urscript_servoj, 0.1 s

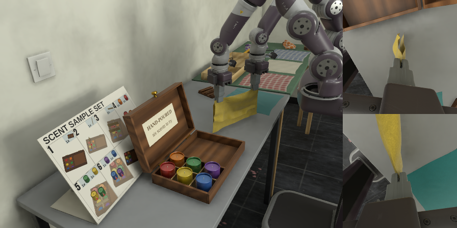R joints -43 26 8 112 0 33 -22, 333 64 167, 0 1 -100, 91 -42 0, 2. L joints 10 35 -10 122 0 32 55, 423 252 169, 1 0 -100, 91 -42 1, 2. Torso joints 719. Base. Camera -5 1253 650, 50 -74 -45, -85 -53 -6
servoj([-0.7458, 0.4580, 0.1407, 1.9513, 0.0041, 0.5818, -0.3919]) # right
rq_move(250) # right
servoj([0.1721, 0.6119, -0.1805, 2.1368, 0.0007, 0.5641, 0.9645]) # left
rq_move(250) # left
set_torso([0.719])
set_base([0.000, 0.000, 0.0000])

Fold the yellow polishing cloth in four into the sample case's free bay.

rq_move(249) # right
rq_move(248) # left
set_base([0.000, 0.000, -0.0001])
